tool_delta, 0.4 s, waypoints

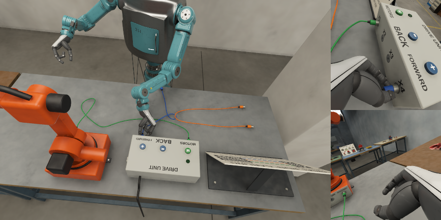R -504 680 798, 43 58 -69, -85 0 -53, 17, tips 15 25 124, 15 69 126, 7 43 74. L -66 831 423, -40 54 -74, -86 -50 10, 3, tips 14 -35 124, 15 -60 126, 7 -45 62. Base. Camera 886, 5 81 58, 100 -6 0

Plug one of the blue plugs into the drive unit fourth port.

R500501501500500500500 L499502498499501501497t504473489i505528487 B500500500
